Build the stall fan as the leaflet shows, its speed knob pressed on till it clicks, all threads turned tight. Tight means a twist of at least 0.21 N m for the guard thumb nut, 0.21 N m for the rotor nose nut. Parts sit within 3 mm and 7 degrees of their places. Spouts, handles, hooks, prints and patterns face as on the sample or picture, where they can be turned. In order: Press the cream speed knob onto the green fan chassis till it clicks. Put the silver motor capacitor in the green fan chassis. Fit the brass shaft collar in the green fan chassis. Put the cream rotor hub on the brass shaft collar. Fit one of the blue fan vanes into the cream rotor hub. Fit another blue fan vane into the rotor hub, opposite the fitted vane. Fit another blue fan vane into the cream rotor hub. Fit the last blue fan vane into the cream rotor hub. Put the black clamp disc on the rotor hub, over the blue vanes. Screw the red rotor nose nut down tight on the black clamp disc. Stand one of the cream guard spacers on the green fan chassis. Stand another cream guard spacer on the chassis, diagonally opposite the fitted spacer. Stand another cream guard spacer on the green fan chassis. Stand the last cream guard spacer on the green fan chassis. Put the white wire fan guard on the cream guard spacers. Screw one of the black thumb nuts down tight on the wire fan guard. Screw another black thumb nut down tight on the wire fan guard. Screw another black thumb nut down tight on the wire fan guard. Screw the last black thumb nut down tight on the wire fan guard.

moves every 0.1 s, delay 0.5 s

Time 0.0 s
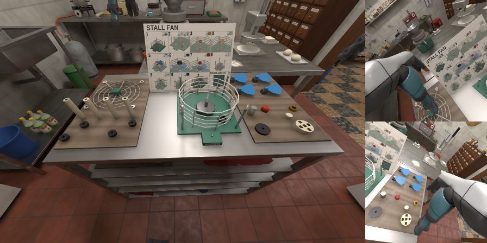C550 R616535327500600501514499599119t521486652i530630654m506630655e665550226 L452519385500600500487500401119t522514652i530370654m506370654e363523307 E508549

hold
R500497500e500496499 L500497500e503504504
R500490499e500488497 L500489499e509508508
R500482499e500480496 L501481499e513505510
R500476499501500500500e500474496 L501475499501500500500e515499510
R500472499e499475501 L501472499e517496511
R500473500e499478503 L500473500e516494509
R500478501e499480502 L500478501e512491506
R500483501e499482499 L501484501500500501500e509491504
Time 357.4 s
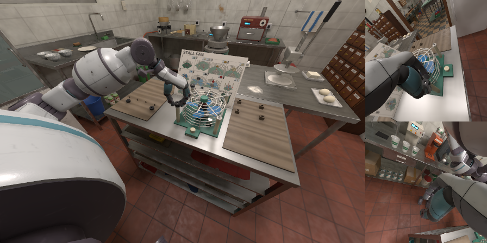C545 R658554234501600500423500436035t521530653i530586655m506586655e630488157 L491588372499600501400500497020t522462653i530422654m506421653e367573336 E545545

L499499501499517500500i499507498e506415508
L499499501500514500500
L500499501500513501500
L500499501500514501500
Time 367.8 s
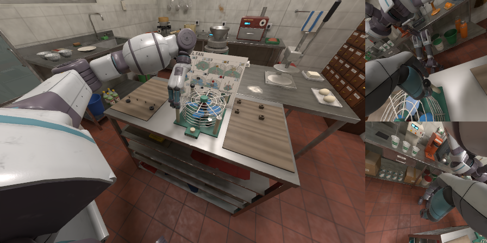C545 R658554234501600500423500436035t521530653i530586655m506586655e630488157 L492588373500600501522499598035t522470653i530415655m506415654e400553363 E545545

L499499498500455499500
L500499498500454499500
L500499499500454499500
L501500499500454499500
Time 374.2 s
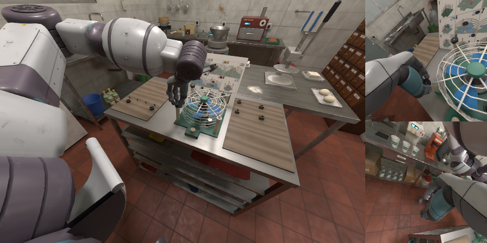C545 R658554234501600500423500436035t521530653i530586655m506586655e630488157 L494587373498600500549501413019t522462653i530421655m505424654e397517361 E545545

L499500500499545498500
L499500500499543498500
L499500501499541498500
L499500501499539498500
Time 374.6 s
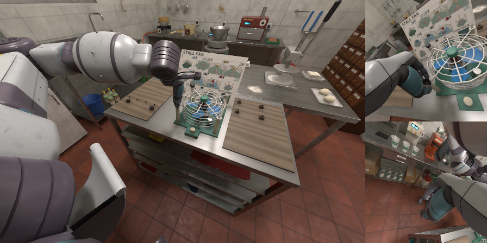C545 R658554234501600500423500436035t521530653i530586655m506586655e630488157 L493587373498600501485501401019t522462653i530421655m506425654e376533350 E545545

L500500500499538499500
L500500501499538499500
L500500501499539499500t499483495i500512496m500504499
L500500501499540499500
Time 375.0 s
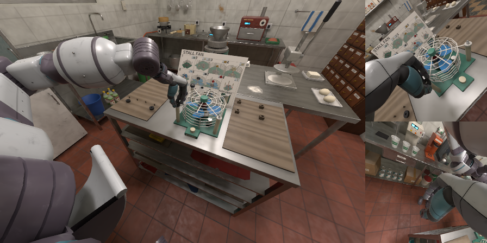C545 R658554234501600500423500436035t521530653i530586655m506586655e630488157 L493587373497600502429499430019t522462653i530421655m506425654e362543337 E545545

L500500501499541499500
L500500501499542500500
L501500501499544500500
L501500501499546501500
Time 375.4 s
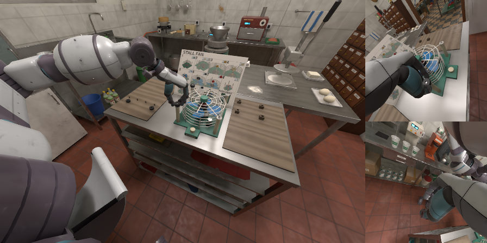C545 R658554234501600500423500436035t521530653i530586655m506586655e630488157 L492587373498600502402498479019t523462653i530421655m506425654e359543335 E545545

L501500501499546501500e538481531
L501500501499546501500
Re499499500 L501500500499546501500t499485495e542481528
L501500500499546501500t499493498i500506498m501502499
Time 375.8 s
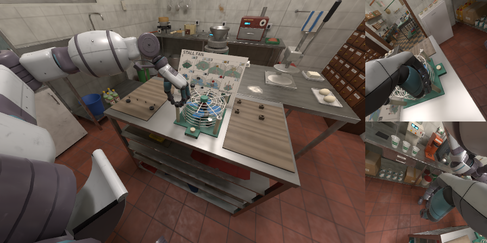C545 R658554234501600500423500436035t521530653i530586655m506586655e630488157 L492587373499600502408498539019t522462653i530421654m505424655e365540341 E545545

L501499501500546502500t501500500i500499500m500499500
L501500501500542502500t501500500e538486519
L501500500500534501500i500499500m500499500
L500500500500522501500t500501500m500499500
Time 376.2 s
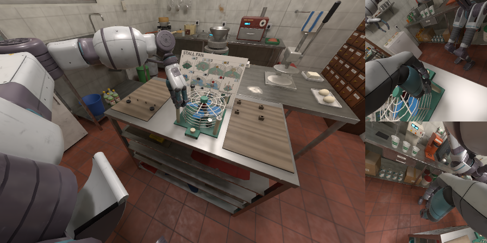C545 R658555234501600500423500436035t521530653i530586655m506586655e630488157 L492589373500600501453499588019t522462653i530421654m505424655e380534353 E545545

L500500500500510501500t499501500i500499500m500498500
L500500500500496501500t499505500i500495500m500494500
L500500499500482501500t499507500m500490500
L499500499500470501500t499504500m501493500e477504489
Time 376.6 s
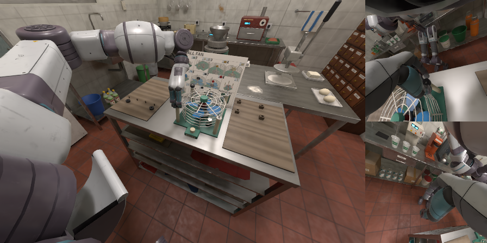C545 R658554234501600500423500436035t521530653i530586655m506586655e629487157 L492588373500600500514500599022t522463653i530419654m505423655e395527362 E545545

L499500499500461500500i499500500m501498500
L500499499500455499500
L500499499500454499500m500501500
L500500500500454499500
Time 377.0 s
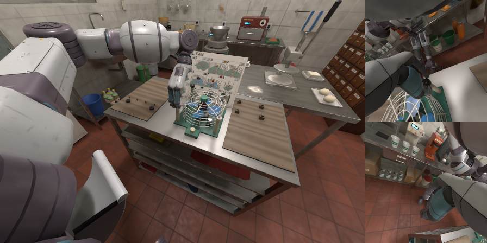C545 R658554234501600500423500436035t521530653i530586655m506586655e630487157 L493588373499600500521500598029t522467653i530416654m505419655e399526364 E545545

L500500499500454499500
L500500499500453499500
L500499499500453499500
L501499499500455498500
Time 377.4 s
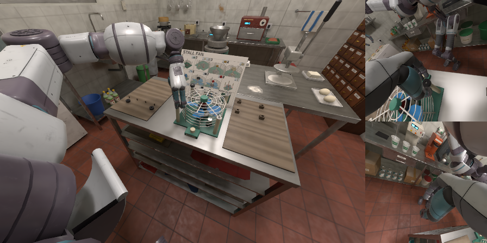C545 R658553234501600500423500436035t521530653i530586655m506586655e630487157 L492587373498600501464498593034t521469653i529415654m506414655e388529358 E545545

Re500500499 L501499499500457498500e474516474
L501500499500459499500
L501500499501460499500
L501501499501461499500
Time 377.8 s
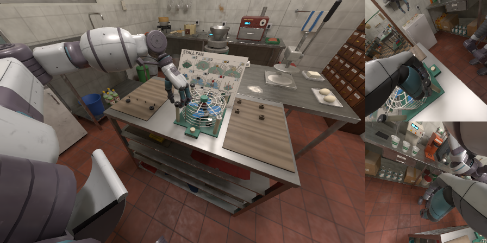C545 R658554234501600500423500436035t521530653i530586655m506586655e630487157 L492588373497600501414497550034t521469653i529415654m506415655e372536347 E545545

L502499499501461499500
L501499499501462500500e500502500
L501500499501461500500
L501500500501459500500
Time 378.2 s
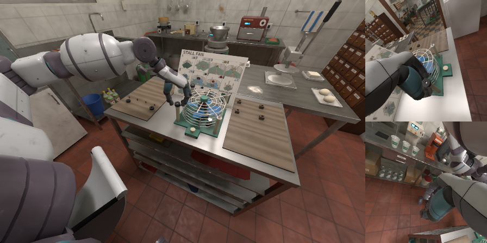C545 R658554234501600500423500436035t521530653i530586655m506586655e630487157 L493588373498600500401498490034t521469653i529415654m506415655e362542337 E545545

L501500500501457500500
L501499501501456501500
L502499501500455501500
L502500501500454501500e547477537
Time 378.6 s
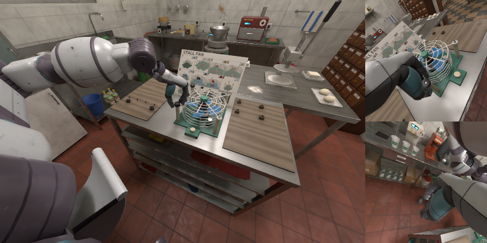C545 R658554234501600500423500436035t521530653i530586655m506586655e630487157 L493587373498600500421499438034t521469653i529415654m506415655e359543335 E545545

L501500501501453502500
L501500501501453502500e554475534
L500500500500457502500
L500498501500464503500
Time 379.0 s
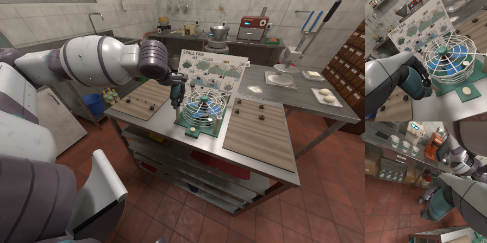C545 R658554234501600500423500436035t521530653i530586655m506586655e630487157 L493587373500600500473500404034t521469653i529415654m506415655e367539343 E545545

L501499500500469502500e535476515
L500500500500469502500e533465511
L500498501500463502500e535461509
L500499501500462502500t500498500i501502500m500503500e532467507
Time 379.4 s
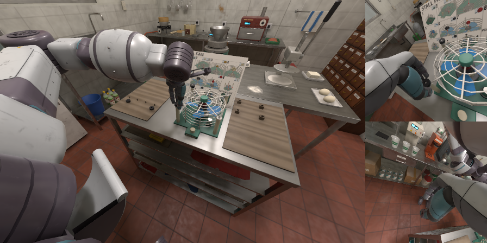C545 R658554234501600500423500436035t521530653i530586655m506586655e630487157 L494587373501600501539500408034t521469653i529415654m506415655e386529357 E545545

L500500501500474501500t500495500i501504500m500505500
L500500500500487501500i500504500m500505500e510492502
L499500500499493501500t500496500i500504500m500505500
L499499500500494501500t500496500i500504500m500505500
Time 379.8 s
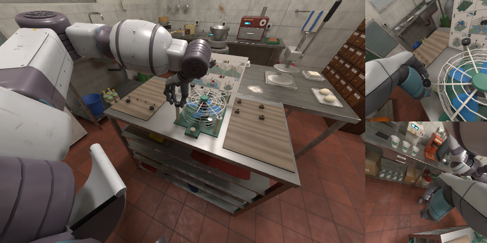C545 R658554234501600500423500436035t521530653i530586655m506586655e630488157 L494587374500600501577500436034t521469653i529415654m506415655e401520363 E545545

L500500500500494500500t500501500i500504500m500505500e504496500
L502501500500495500500i500504500m500506500e505493500
L505502498499496500500t501495499i500502500m500502499e513474497
L504502497499495500500t501487497i500506498m500504498e520451491
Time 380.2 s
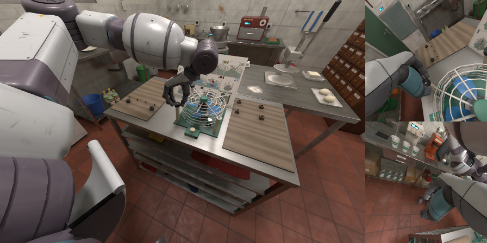C545 R658554234501600500423500436035t521530653i530586655m506586655e630488157 L494588374499600501593501464026t521465653i530419654m506420655e409512365 E545545

L500499500500493500500t502482495i499510496m500506496e519440485
L498498502500495500500t501484496i499512496e512458487
L498498501500498500500e504483494
Lm501506498e500496498
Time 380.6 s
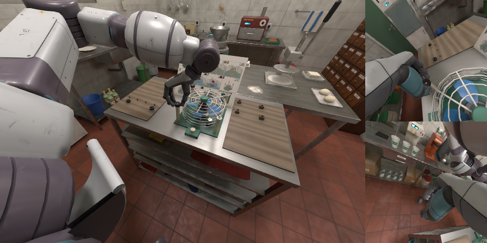C545 R658554234501600500423500436035t521530653i530586655m506586655e630488157 L494588374499600501596501472023t521466653i530422655m506423656e411510365 E545545

Lt502484495
hold
L500498500500501500500
L500498500500510500500e491511502
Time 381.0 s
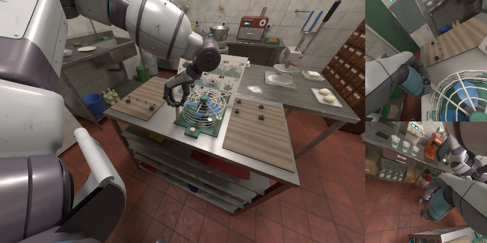C545 R658554234500600500423500436035t521530653i530586655m506586655e629487157 L494587374499600501598501479019t521462653i530422654m505423654e417491361 E545545

L499498499500521500500e480524504
L499499499500532500500e469539505
L500499499500541499500e460552503
L500498499501545499500e453557498
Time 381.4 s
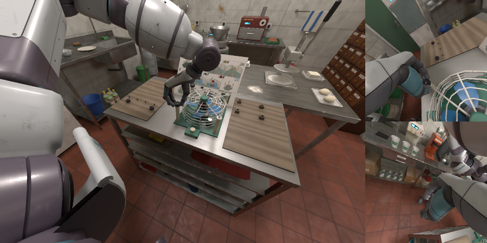C545 R658554234501600500423500436035t521530653i530586655m506586655e630487157 L494587374499600500598501479019t521462653i530423654m505424654e418490360 E545545

L499498499501546499500e450557491
L499498499501546499500e447553483
Re500501500 L499498499500546499500e446550476
L499497499500546499500
